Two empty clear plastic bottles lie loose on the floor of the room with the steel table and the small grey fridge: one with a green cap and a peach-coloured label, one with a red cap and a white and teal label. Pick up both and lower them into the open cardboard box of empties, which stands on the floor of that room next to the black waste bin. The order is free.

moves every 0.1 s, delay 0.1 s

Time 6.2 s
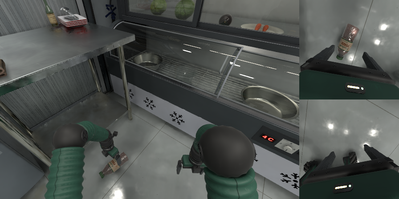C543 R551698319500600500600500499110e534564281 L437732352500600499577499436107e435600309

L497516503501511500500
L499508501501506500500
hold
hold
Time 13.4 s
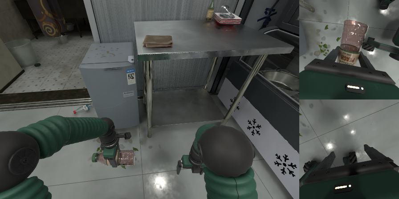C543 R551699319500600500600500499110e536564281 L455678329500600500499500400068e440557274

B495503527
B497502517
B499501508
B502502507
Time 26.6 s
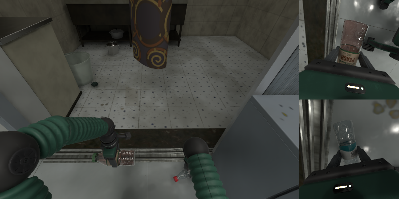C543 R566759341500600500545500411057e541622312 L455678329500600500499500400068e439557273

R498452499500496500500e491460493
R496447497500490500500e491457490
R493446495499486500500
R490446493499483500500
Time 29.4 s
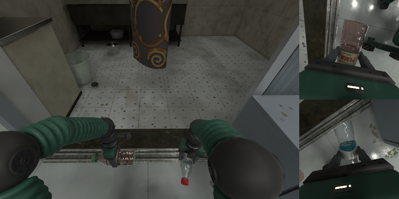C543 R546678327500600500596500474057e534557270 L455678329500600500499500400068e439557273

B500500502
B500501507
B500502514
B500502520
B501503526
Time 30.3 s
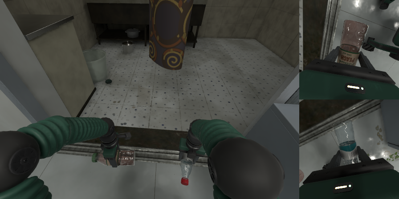C543 R546678327500600500596500474057e534557270 L455678329500600500499500400068e439557273

B501506552
B500507557
B500507561
B501507565
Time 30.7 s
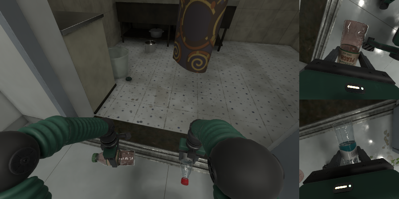C543 R546678327500600500596500474057e532557271 L455678329500600500499500400068e437557272

B501508569
B501509572
B500509575
B500509578
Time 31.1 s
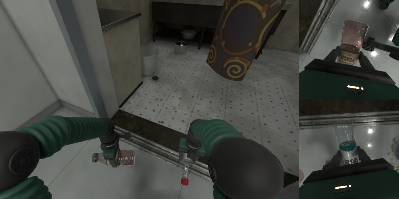C543 R546678327500600500596500474057e534557270 L455678329500600500499500400068e439557273

B501509580
B501509581
B501509582
B500510583
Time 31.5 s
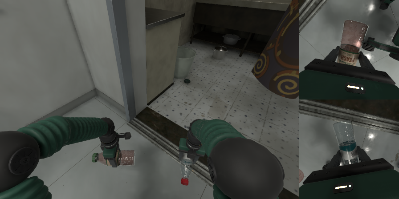C543 R546678327500600500596500474057e532557271 L455678329500600500499500400068e436557271

B500510584
B501510584
B501509584
B500509583
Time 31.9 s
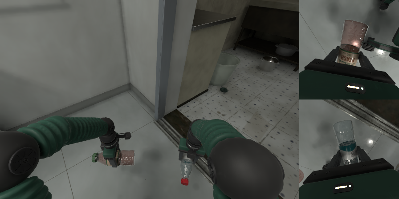C543 R546678327500600500596500474057e532557271 L455678329500600500499500400068e437557271

B500510582
B501510580
B501509578
B501508575
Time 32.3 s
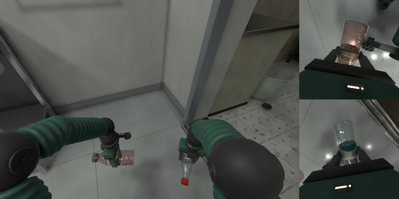C543 R546678327500600500596500474057e532557271 L455678329500600500499500400068e437557271

B500508572
B500508569
B501508566
B501507562
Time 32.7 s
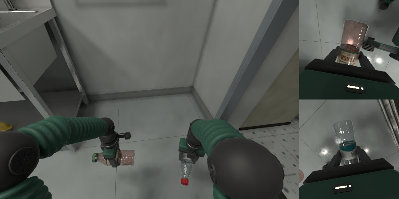C543 R546678327500600500596500474057e534557270 L455678329500600500499500400068e439557273

B501507558
B500506553
B500505548
B500505543
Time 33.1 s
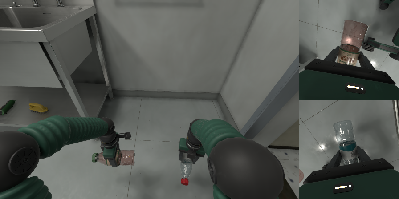C543 R546678327500600500596500474057e533557271 L455678329501600500499500400068e438557272

B501505538
B501504532
B500503526
B500502521
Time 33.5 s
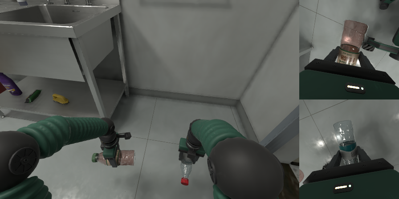C543 R546678327500600500596500474057e534557270 L455678329500600500499500400068e438557272

B500501515
B500501509
B501501504
B503502506
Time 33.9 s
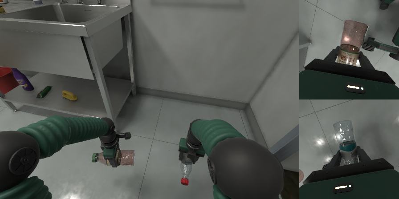C543 R546678327500600500596500474057e534557270 L455678329500600500499500400068e439557273

B507506514
B511510523
B515514533
B519518542
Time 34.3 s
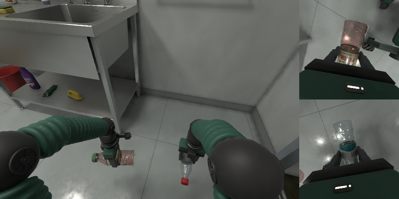C543 R545678327500600500596500474057e532557272 L455678329500600500499500400068e437557273

B523521550
B526524557
B528527563
B531530568
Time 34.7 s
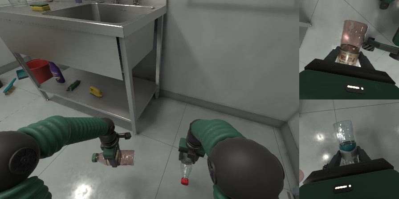C543 R545678327500600500596500474057e530557273 L455678329500600500499500400068e435557273

B533532573
B534534577
B534535579
B535535579
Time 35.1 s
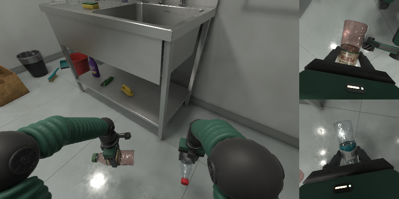C543 R545678327500600500596500474057e530557273 L455678329500600500499500400068e435557273

B535535579
B534534578
B533533575
B532531572
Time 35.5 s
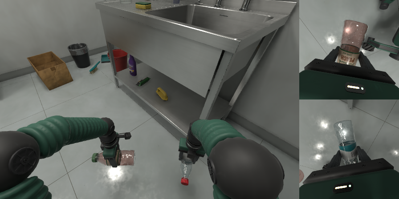C543 R546678327500600500596500474057e534557270 L455678329500600500499500400068e438557273

B530529567
B527526561
B524523554
B521519546
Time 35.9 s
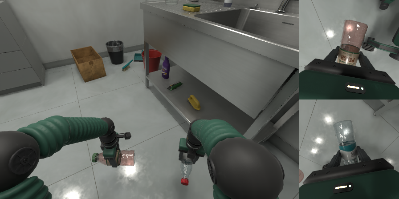C543 R546678327500600500596500474057e532557272 L455678329501600500499500400068e437557273

B517516538
B513512530
B509509520
B505505510
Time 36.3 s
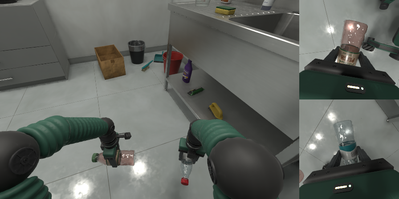C543 R546678327500600500596500474057e534557270 L456678329501600500499500400068e439557273

hold
hold
hold
hold
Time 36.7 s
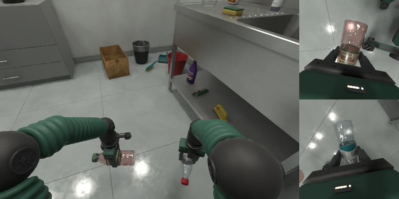C543 R546678327500600500596500474057e534557270 L455678329500600500499500400068e439557273

hold
hold
B503500501
B507500501
B511500501
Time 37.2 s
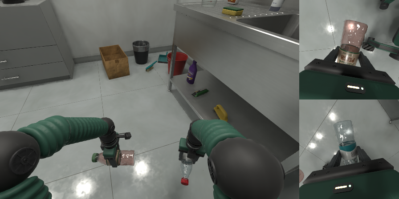C543 R546678327500600500596500474057e534557270 L455678329500600500499500400068e439557273

B514500502
B517500503
B520500503
B523500503
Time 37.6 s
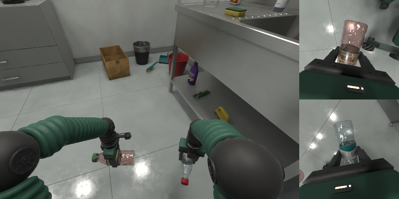C543 R546678327500600500596500474057e534557271 L455678329500600500499500400068e439557274

B526500504
B530500505
B533500505
B536500505
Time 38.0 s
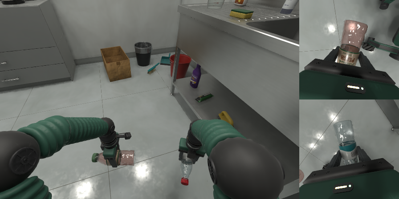C543 R546678327500600500596500474057e534557272 L455678329500600500499500400068e439557275

B539500506
B542500507
B545501507
B548501507
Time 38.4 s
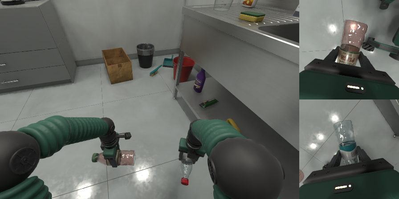C543 R546678327500600500596500474057e534557273 L455678329500600500499500400068e438557276

B550500507
B552500508
B555500508
B558501509
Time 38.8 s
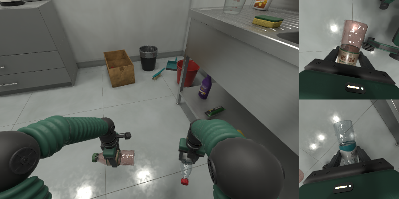C543 R546678327500600500596500474057e534557273 L455678329500600500499500400068e439557276

B560501509
B561500509
B563500509
B565501510
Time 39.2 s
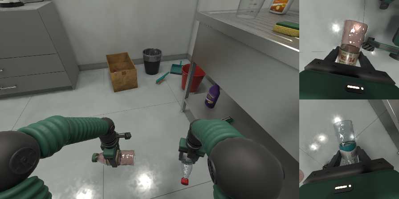C543 R546678327500600500596500474057e534557274 L455678329500600500499500400068e439557277

B567501510
B568501510
B570501511
B571501511
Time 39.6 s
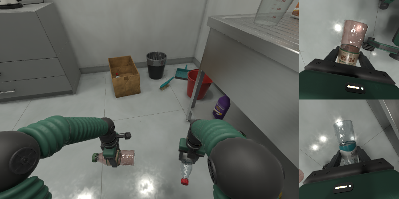C543 R546678327500600500596500474057e534557274 L455678329500600500499500400068e438557277

B572500511
B573500511
B574501511
B575501511
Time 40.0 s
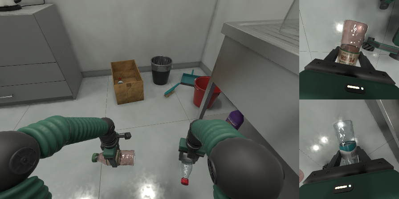C543 R546678327500600500596500474057e534557274 L455678329500600500499500400068e438557277

B575501511
B575501512
B575501512
B575501511
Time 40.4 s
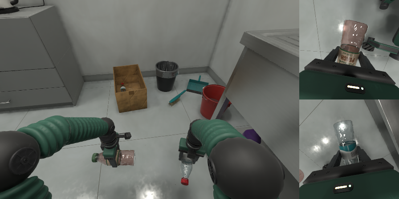C543 R546678327500600500596500474057e534557270 L455678329500600500499500400068e439557273

B575500511
B575500511
B575501511
B574501511
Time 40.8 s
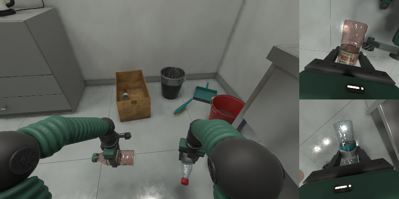C543 R546678327500600500596500474057e534557274 L455678329500600500499500400068e438557277

B573501511
B572501511
B571501511
B570501511
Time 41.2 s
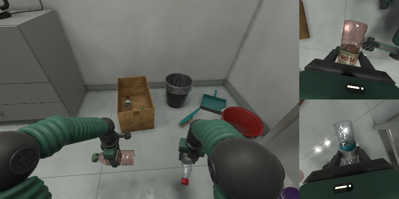C543 R546678327500600500596500474057e534557274 L455678329500600500499500400068e438557277

B568500510
B567500510
B565501510
B564501510
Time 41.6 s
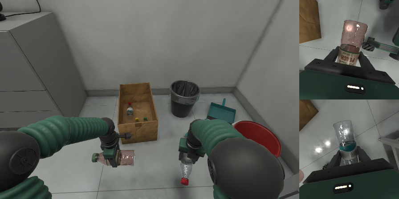C543 R546678327500600500596500474057e534557274 L455678329500600500499500400068e438557276

B562501509
B560500509
B557500509
B555500508
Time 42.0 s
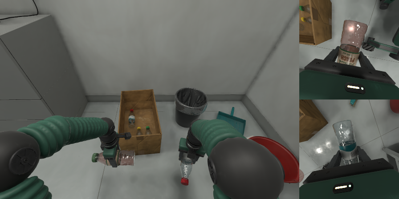C543 R546678327500600500596500474057e534557273 L455678329500600500499500400068e439557276

B552501508
B550501508
B548500507
B545500506
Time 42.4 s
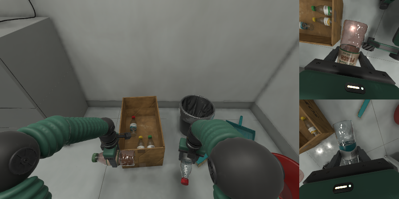C543 R546678327500600500596500474057e534557273 L455678329500600500499500400068e439557276

B542500506
B539500506
B536500506
B533500505
